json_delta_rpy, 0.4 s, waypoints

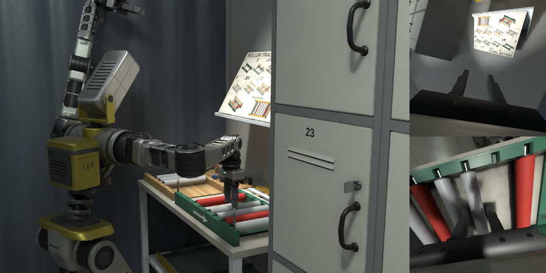R 260 -450 69, 0 0 -100, 43 90 0, 38. L 312 43 757, 40 -87 -28, 88 45 -13, 41. Camera -980 -1346 551, 76 62 -16, 63 -78 -1

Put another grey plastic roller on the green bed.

{"right": {"position": {"x": 26.0, "y": 47.0, "z": 60.0}, "rotation": {"roll": -0.2, "pitch": -0.1, "yaw": 0.0}}, "left": {"position": {"x": -0.4, "y": -0.8, "z": 0.0}, "rotation": {"roll": 0.0, "pitch": 0.0, "yaw": -0.2}}}
